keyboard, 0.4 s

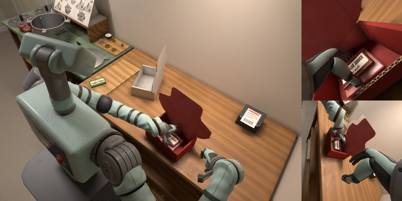R 246 813 396, 0 100 9, -5 -9 100, 43, tips 12 11 104, 18 67 106, 3 67 105. L 134 975 617, 1 100 1, -74 2 -68, 81, tips 12 10 103, 18 -88 104, 4 -89 105. Base. Camera 1005, 3 75 67, 100 -4 0

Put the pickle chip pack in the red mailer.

L> a1 r40 w1
